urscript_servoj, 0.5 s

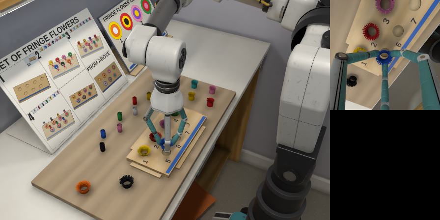R joints 100 7 -99 108 -87 80 98, 331 120 66, 0 0 -100, -100 -4 0, 21, tips 0 -20 199, 14 8 200, -13 8 199. Torso joints 311. Base. Camera 9 677 756, 38 -65 -66, -86 -51 0
servoj([1.7441, 0.1250, -1.7245, 1.8916, -1.5183, 1.4030, 1.7136])
rq_move(224)
set_thumb([0.000, -0.020, 0.199])
set_index([0.014, 0.008, 0.200])
set_middle([-0.013, 0.008, 0.199])
set_torso([0.311])
set_base([0.000, 0.000, 0.0000])

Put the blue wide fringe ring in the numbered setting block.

servoj([1.7431, 0.1247, -1.7275, 1.8897, -1.5185, 1.4050, 1.7111])
rq_move(245)
set_thumb([0.000, -0.016, 0.198])
set_index([0.010, 0.003, 0.198])
set_middle([-0.010, 0.005, 0.198])
set_base([0.000, 0.000, -0.0002])
